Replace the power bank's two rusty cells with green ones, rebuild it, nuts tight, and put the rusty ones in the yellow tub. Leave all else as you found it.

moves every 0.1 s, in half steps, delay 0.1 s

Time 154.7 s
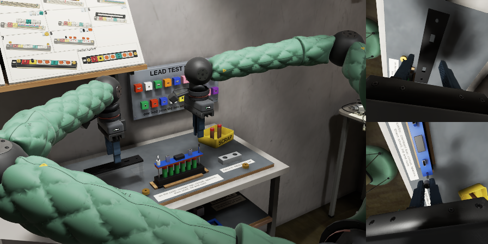C523 R510621519500600500450500587012e634555543 L442627495500600500450500587055e425566369

R502496499
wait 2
R502498499
R503498501 L503496501
L503496503
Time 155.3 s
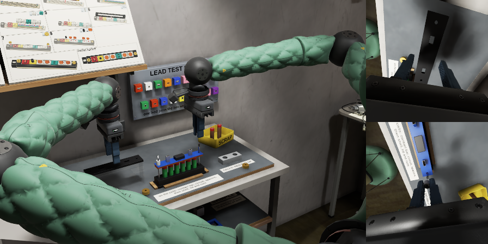C523 R509621519499600500450500587012e634555543 L442627495500600500450500587055e425566369

hold
L502498499
hold
hold
R502502499
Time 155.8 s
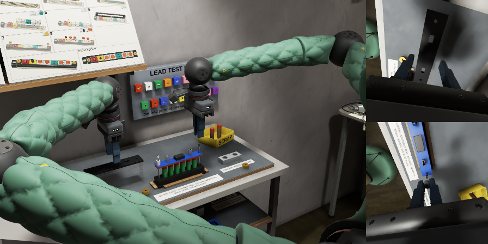C523 R510621520499600500450500587012e634555543 L442627496500600500450500587055e425566370

R502506499
R504508499
R504508499
R502508499
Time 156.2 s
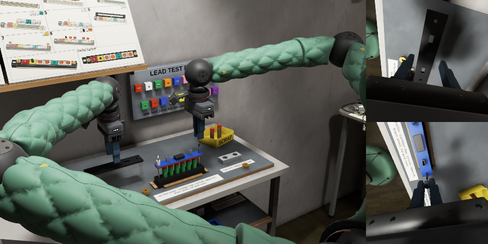C523 R510623520500600500450500587012e634556543 L442627496500600500450500587055e425566370

R502508499
R502508499
R501508497
R501508497
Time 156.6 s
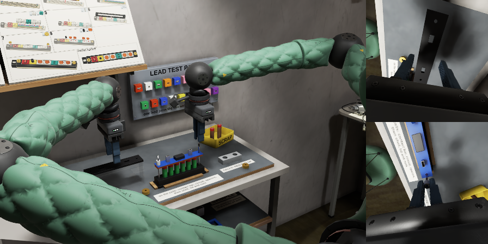C523 R510625520500600500450500587012e634557544 L442627496500600500450500587055e425566370

R502508499
R502508499
R502508499
R502508499
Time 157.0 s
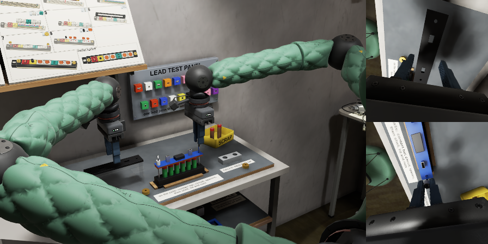C523 R510627520499600500450500587012e634558544 L442627496500600500450500587055e425566370

R502508499
R502508499
R502508499
R502508499
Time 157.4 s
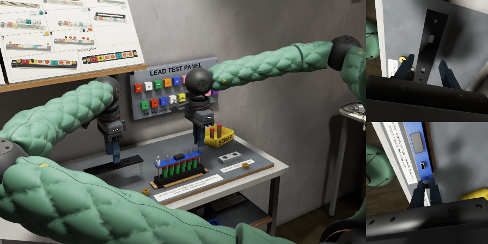C523 R510629520499600500450500587012e634559544 L442627496500600500450500587055e425566370

R501508497
R501508497
R501508497
R502508499
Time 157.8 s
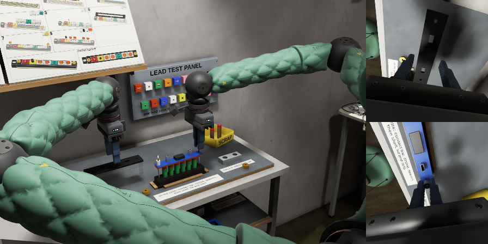C523 R510632520500600500450500587012e633560545 L442627496500600500450500587055e425566370

R502508499e487504501
R502508499e487504501
R502506499e485510501
R502508499
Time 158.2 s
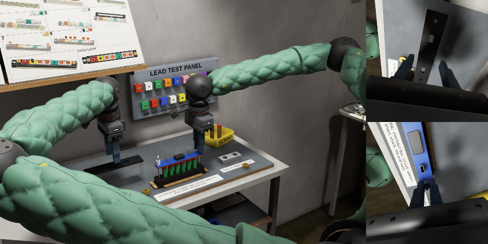C523 R510634520499600500450500587012e633560545 L442627496500600500450500587055e425565370

R502506499
R502502499
hold
R501498497
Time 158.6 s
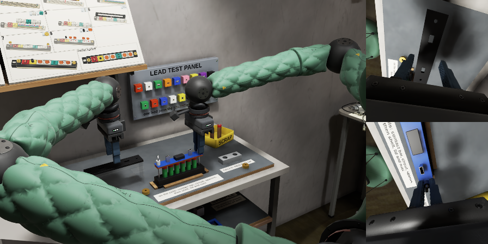C523 R510636520499600500450500587012e633561545 L442627496500600500450500587055e425566370

hold
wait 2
R502498499500502500510 L503510497
L503524497e499514515
L501530497e499516515
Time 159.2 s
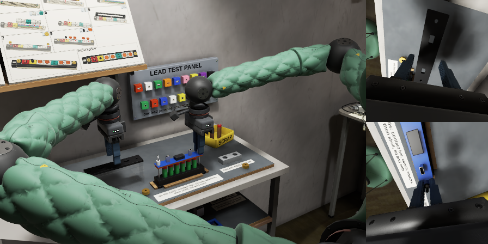C523 R510636520499600500451500587012e633561545 L442629496500600500450500587055e425566370

L502526499e499518515
L501526497e498524516
L502524499e499518513
L502524499
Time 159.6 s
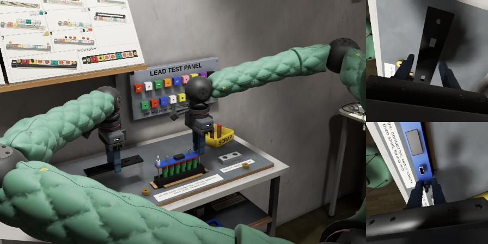C523 R510636520500600500451500587022e633561545 L442636496500600500450500587055e425568370

R504494499 L502520499
R502474499 L501510497
R502452499500498500500 L501502497500500500483
R506436498500492500500
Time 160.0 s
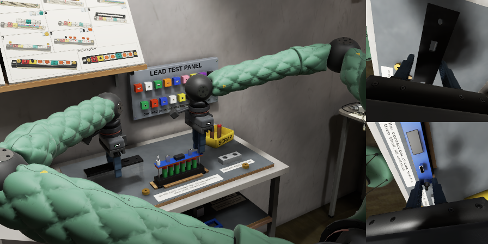C523 R510631520500600500450500587022e633560544 L442640496500600500450500587051e424570370

R513436499500482500500
R524458501500464500500
R533482502500446500500e519512505
R545508504500430500500e527526509 L502496499500500500496
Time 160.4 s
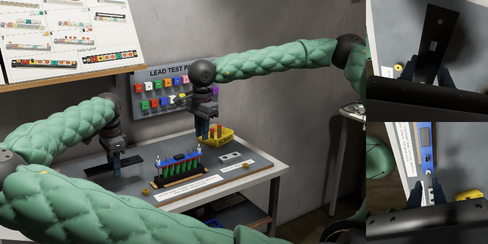C523 R514623520500600500430500572022e638558544 L442640495500600500450500587041e424570370

R552524506500416500500e535542514
R555536504500410500500e538550515
R555536504502408499515e539546513 L502494499
R556536506502408499500e540544510 L502486499
